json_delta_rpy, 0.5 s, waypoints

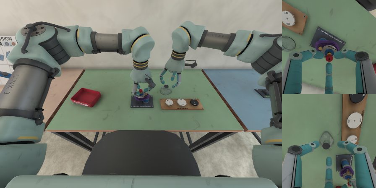R 520 -164 93, 0 0 -100, -82 57 0, 56, tips 0 -37 147, 30 17 147, -31 18 147. L 446 4 92, 0 0 -100, -86 51 0, 30, tips 0 23 133, 20 -12 133, -20 -12 133. Base. Head 0 48. Camera 106 0 454, 66 1 -75, 1 -100 0

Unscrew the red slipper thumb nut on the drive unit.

{"right": {"position": {"x": -60.2, "y": -70.0, "z": 27.1}, "rotation": {"roll": 0.1, "pitch": 0.2, "yaw": -23.3}, "grip": 0.43, "thumb": {"thumb_x": 0.0, "thumb_y": -2.0, "thumb_z": 0.2}, "index": {"index_x": 3.2, "index_y": 1.6, "index_z": 0.2}, "middle": {"middle_x": -3.0, "middle_y": 1.8, "middle_z": -0.2}}, "left": {"position": {"x": -0.1, "y": -0.7, "z": -6.5}, "rotation": {"roll": 0.0, "pitch": 0.0, "yaw": -3.0}, "thumb": {"thumb_x": 0.0, "thumb_y": -0.2, "thumb_z": 0.0}, "index": {"index_x": 0.4, "index_y": -0.4, "index_z": -0.3}, "middle": {"middle_x": -0.3, "middle_y": 0.0, "middle_z": -0.3}}}
